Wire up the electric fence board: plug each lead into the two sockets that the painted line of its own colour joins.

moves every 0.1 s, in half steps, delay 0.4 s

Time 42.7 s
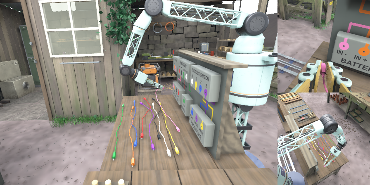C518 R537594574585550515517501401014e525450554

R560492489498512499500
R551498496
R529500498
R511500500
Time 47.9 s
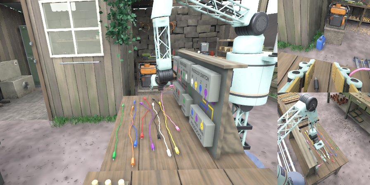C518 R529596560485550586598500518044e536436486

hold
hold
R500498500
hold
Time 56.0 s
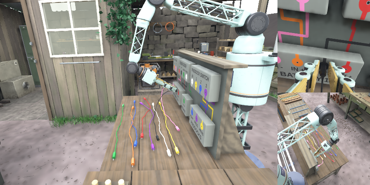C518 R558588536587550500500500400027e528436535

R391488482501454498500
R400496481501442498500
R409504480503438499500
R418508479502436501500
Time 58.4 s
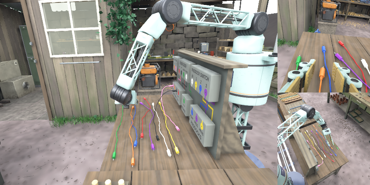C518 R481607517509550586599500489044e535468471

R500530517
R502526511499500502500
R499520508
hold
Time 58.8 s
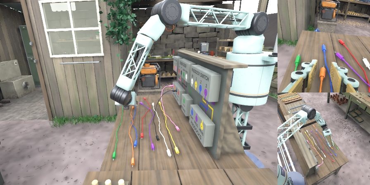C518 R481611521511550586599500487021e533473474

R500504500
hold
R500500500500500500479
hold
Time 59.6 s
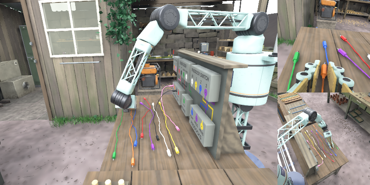C518 R481616523511550586599500487014e532476475

R496472505498500499500
R491442514
R474418535494510500500
R454414558493520502500
R436424585494528500500
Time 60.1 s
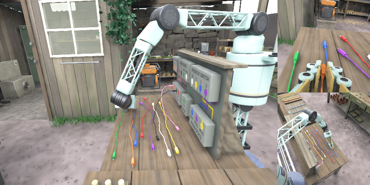C518 R481616523511550586599500487013e532474475

R425436600496532500500
R427452607499532502500
R437462609501532503500
R454472602504528501500
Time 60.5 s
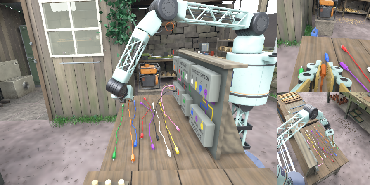C518 R474599532518554583598500479013e529463488

R468480595504524501500
R476484589504522501500
R490488588504524501500
R509494587503528499500
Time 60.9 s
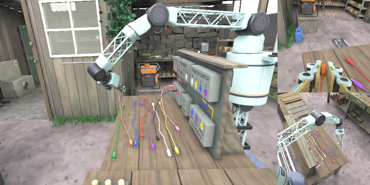C518 R459589554538557573589499455013e523475510

R540498569505530498500
R575500539503532497500
R604500503503536497500
R621500476500542500500
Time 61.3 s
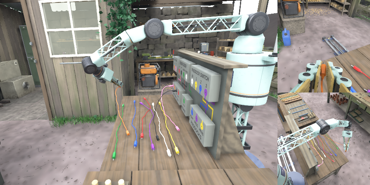C518 R455585572550558564579500439013e521491527

R628500457498548499500
R630500447496552499500
R627502444495552496500
R625504441496550494500
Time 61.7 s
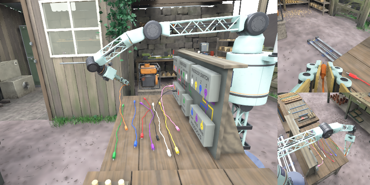C518 R472586579564556553563501422013e521478535

R627504444498546493500
R630504445498544493500
R626504452497538492500
R621504458497532492500
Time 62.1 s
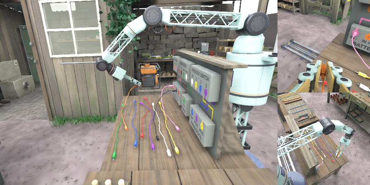C518 R499586568578555530535502406013e522460541

R609504467498526495500
R595502474499518497500
R581502484499510497500
R564502490
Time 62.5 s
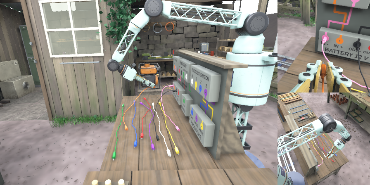C518 R526587558585552509510501400013e525448546

R540504496
R518502498
hold
hold
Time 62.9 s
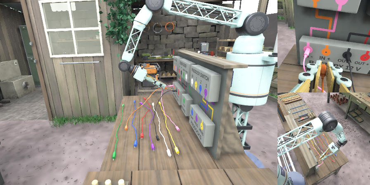C518 R545588554586550500499500400013e527440549

hold
R511500500
R520500499
R522500500
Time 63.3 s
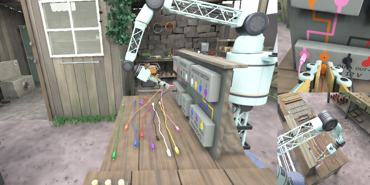C518 R549588553587550499499500400013e527440549

R517500500
R515500499
R515498499
R519500501
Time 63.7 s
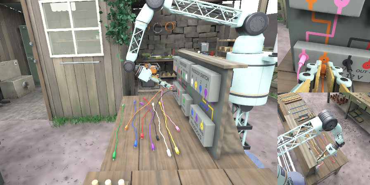C518 R552588553587550499499500400013e528439549

R522500500
R524500499
R526500499
R522500500
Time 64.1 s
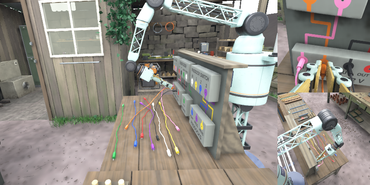C518 R555588553587550499499500400013e528437549

hold
R507500498
R498500499
R496500499
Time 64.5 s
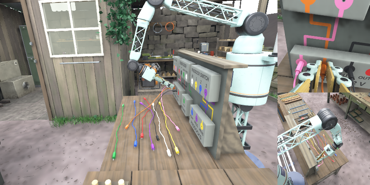C518 R558588553585552499499500400013e529434550

hold
hold
R500500500
hold
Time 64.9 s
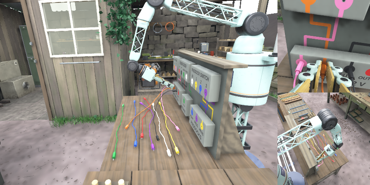C518 R557588553587550499499500400013e528437550

hold
hold
R500500500500500500510
hold
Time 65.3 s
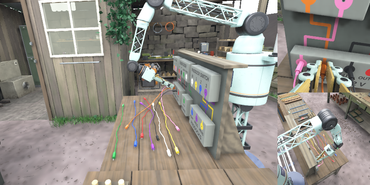C518 R557588553587550499499500400013e528436550

hold
hold
R490496498500500500520
R464482493
R436472482500504500500
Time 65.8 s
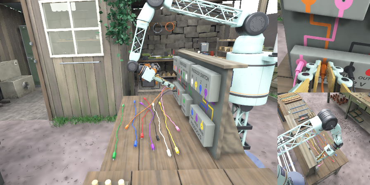C518 R557588553587550499499500400024e528437550

R410472466500512500500
R397480450498524499500
R392490435498542499500
R397498428498554499500
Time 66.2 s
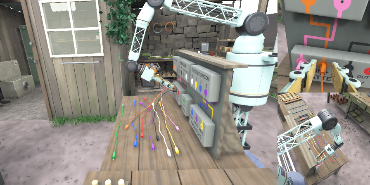C518 R552586552587550499499500400043e528436548

R405504429498562499500
R416508429498564499500
R421510431497566501500
R428512432497568503500
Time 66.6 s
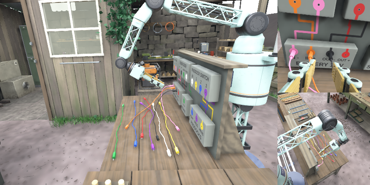C518 R531582541585550482478501402043e526443551

R431512433497568503500
R433512434497568503500
R434516432497566503500
R437520429499566504500
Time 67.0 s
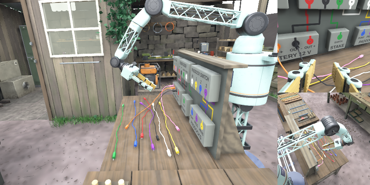C518 R513583526570550449440502420043e526448559

R439522425499566504500
R440524421501566503500
R442528418501564503500
R446534413501560503500
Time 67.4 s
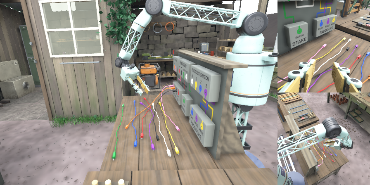C518 R500586511541549424412501453043e528445564

R453542409501554503500
R459548407501548503500
R470550416501536503500
R481548426502524501500
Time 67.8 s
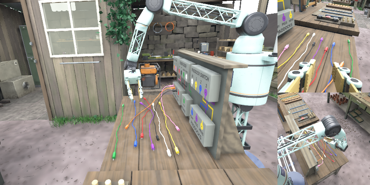C518 R488592494505549413400501495043e528441558

R488542442
R494534453
R497520473
hold
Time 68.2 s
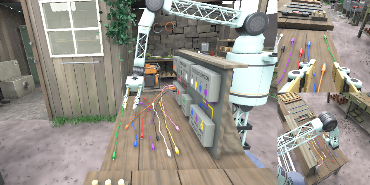C518 R480602475480550415403500523043e525446543

hold
R500500500500502500500
R500502500
hold
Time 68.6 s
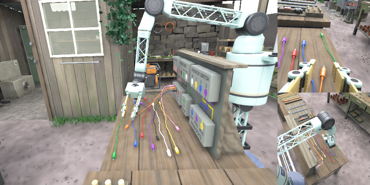C518 R479607467478550416403500526043e524450537

hold
hold
R498514489500502500480
R493530478500506500500
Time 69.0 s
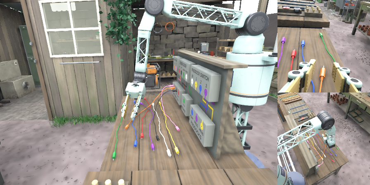C518 R479607467477550416404500527043e524450537

R492538476
R496534483
R495526492
R498522493
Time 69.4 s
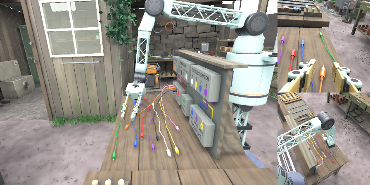C518 R478610465476550417404500528041e524452535

R500514496
hold
hold
R500500500500502500476
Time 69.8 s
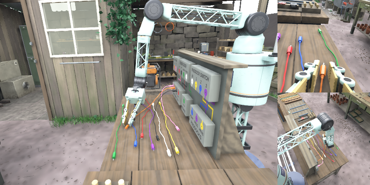C518 R477616462475550417404501529023e523459533

hold
hold
hold
hold
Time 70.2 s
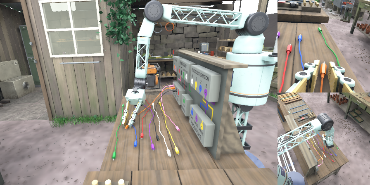C518 R477617462475550417404500530023e522459532

hold
R505474510
R510446523500498500500
R522420543500490500500
R531412559500480500500
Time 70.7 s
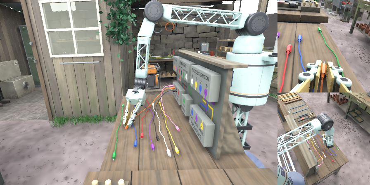C518 R477617462474550417405500530013e522459532

R542410576499468497500
R549410585499456497500
R552420588499448497500
R552428588499444497500
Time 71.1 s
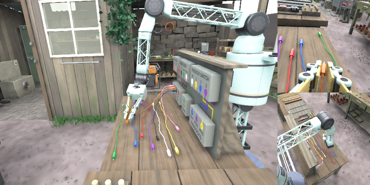C518 R480605468476550417404499528013e525444540

R551432590499442497500
R550436592500438496500
R550440592500436496500
R549446590500436496500
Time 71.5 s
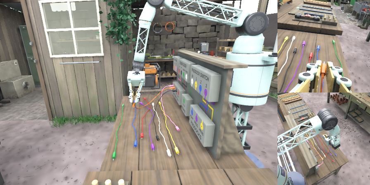C518 R490586486500550414400498499013e530432555

R549448590500438496500
R549450591500438496500
R548454593500436496500
R549456596501436496500
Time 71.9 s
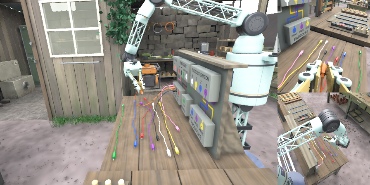C518 R501573505535551421409499458013e532430561

R550458598501436496500
R552458605501434496500
R557462609501436496500
R566464609503440497500
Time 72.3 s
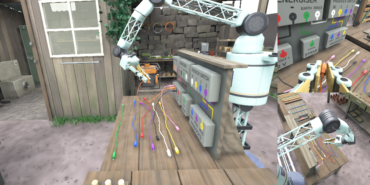C518 R511562524564551442434498425013e532429560

R575468600503448497500
R579474584505454498500
R581482563505466498500
R580488543503478497500
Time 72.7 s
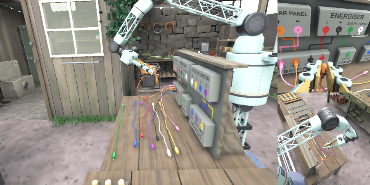C518 R522554546582551473470498405013e534424557

R569494526503488499500
R554498514
R534500507
hold
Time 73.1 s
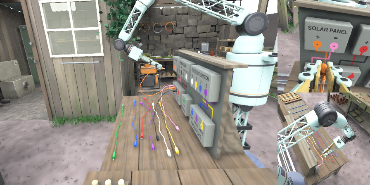C518 R539549562586550495495499400013e538412556

hold
hold
hold
R500500500
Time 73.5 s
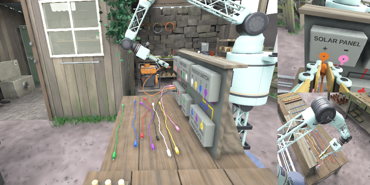C518 R549549564586550499499500400013e541408556

hold
hold
hold
R502500501
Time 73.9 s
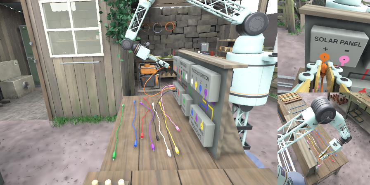C518 R549549565587550499499500400013e541408556

R511500500
R519498501
R521498502
R519500501
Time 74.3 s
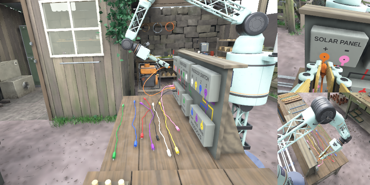C518 R549549565587550499499500400013e541408556

R515500499
R515498499
R517498500
R522500500
